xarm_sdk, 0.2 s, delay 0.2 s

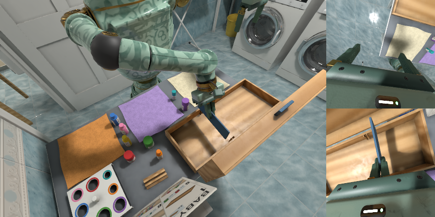R 583 16 912, 43 -5 -90, -12 -99 -1, 4. L 387 386 1072, 0 0 -100, 0 -100 0, 110. Base. Camera 771 -288 1422, -52 27 -81, 56 83 -8
right.set_servo_cartesian([582.8, 16.0, 912.1, -179.7, -25.3, -7.1])
right.set_gripper_position(34)
left.set_servo_cartesian([386.6, 385.7, 1071.8, -180.0, 0.2, 0.1])
left.set_gripper_position(850)
base.move(0.0, 0.0, 0.0)

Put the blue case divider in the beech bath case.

right.set_servo_cartesian([584.1, 41.2, 908.6, -179.5, -25.5, 0.0])
right.set_gripper_position(3)
left.set_servo_cartesian([386.6, 385.8, 1071.8, -180.0, 0.2, 0.1])
base.move(0.0, 0.1, 0.0)
